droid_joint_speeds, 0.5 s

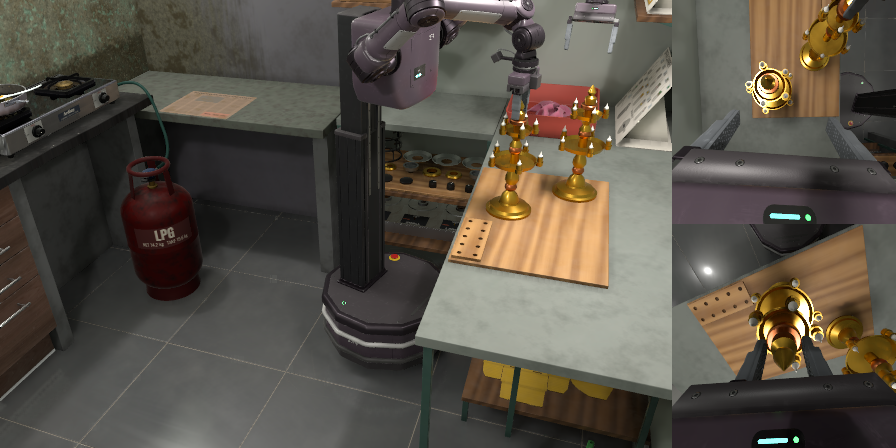R joints 133 17 -119 95 -73 39 164, 484 -69 1108, 0 0 -100, 1 100 0, 44. L joints 143 29 -134 71 -73 61 -130, 569 207 1235, 6 -36 -93, -99 -17 0, 110. Torso joints 736. Base. Camera 1072 -1711 1763, -52 68 -51, 81 59 -4

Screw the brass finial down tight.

[0.12, -0.03, 0.00, -0.07, -0.07, 0.13, -0.08, 0.60, 0.00, 0.01, 0.01, 0.01, 0.00, -0.01, 0.00, 0.00, 0.001, 0.000, 0.000, 0.000]
